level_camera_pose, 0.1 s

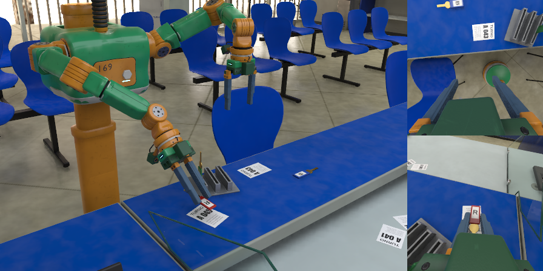R 0 516 818, 52 69 -50, -68 -1 -73, 23. L 114 403 1179, 0 100 0, -80 0 -60, 80. Camera 1385, 0 40 92, 100 -1 0
R500629455552569450432499427023 L528601545500600500420500440080

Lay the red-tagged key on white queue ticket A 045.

R501629454552569450431499427015
